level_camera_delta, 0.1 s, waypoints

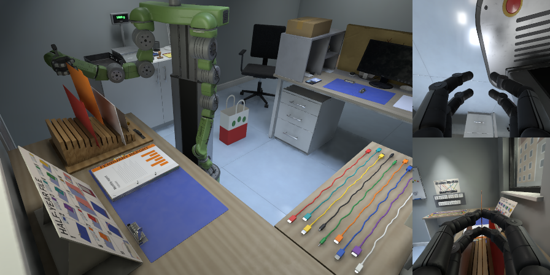R -623 379 1137, 64 -6 -76, -76 7 -64, 0, tips 18 -4 145, 18 6 146, -18 6 145, -18 -5 145. L 33 1171 1345, 26 94 24, -71 2 70, 29, tips 18 23 146, 18 -22 147, -18 -22 147, -18 22 147. Base. Camera 1576, 1 55 84, 100 -1 0

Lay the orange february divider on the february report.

R515452480494502493500t500525483i500463472m500465475r500535475 L501501500500501499501t500500501i500499500m500499500r500501500 B500499500
